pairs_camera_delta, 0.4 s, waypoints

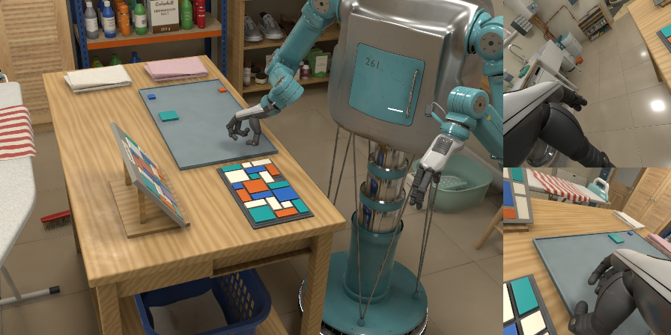R -31 -70 1758, -21 93 29, -80 -33 49, 19, tips 17 23 106, 17 71 107, 6 43 74. L 410 53 1385, -2 83 56, 62 -43 66, 96, tips 15 12 123, 21 -106 124, 4 -106 125. Base. Camera 1782, 3 -84 -54

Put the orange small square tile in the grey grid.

R: position x=-25 y=-80 z=+126 rotation rx=+0.2 ry=+14.9 rz=+9.2 thumb thumb_x=+0 thumb_y=+0 thumb_z=+0 index index_x=+0 index_y=+0 index_z=+0 middle middle_x=-1 middle_y=+1 middle_z=+0 | L: position x=+0 y=+0 z=+0 rotation rx=+0.0 ry=+0.0 rz=-0.1 | base forward=+0 left=+0 turn_left=+0.0
